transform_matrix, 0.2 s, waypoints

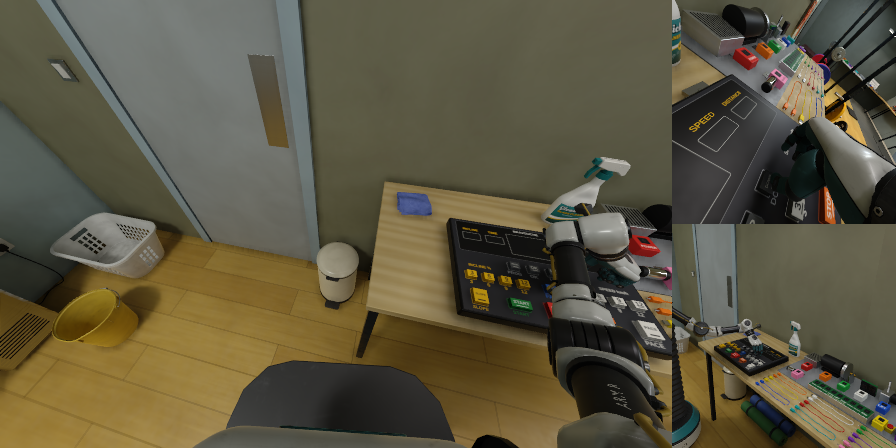R 428 -690 78, 0 -8 -100, -17 -98 8, 22, tips 14 22 123, 15 74 125, 6 43 74, -10 40 66, -21 39 60. Base. Camera 71 7 650, 67 3 -74, 5 -100 0
matrix: 0.986 -0.167 0.004 0.428 -0.167 -0.983 -0.082 -0.690 0.018 0.080 -0.997 0.078; gripper: 0.022; thumb: 0.014 0.022 0.123; index: 0.015 0.074 0.125; middle: 0.006 0.043 0.074; ring: -0.010 0.040 0.066; little: -0.021 0.039 0.060
base: 0.000 0.000 0.000

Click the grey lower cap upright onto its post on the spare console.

matrix: 0.985 -0.169 -0.018 0.425 -0.170 -0.982 -0.080 -0.690 -0.004 0.082 -0.997 0.058; gripper: 0.023; thumb: 0.016 0.020 0.125; index: 0.016 0.073 0.125; middle: 0.006 0.044 0.073; little: -0.021 0.039 0.059
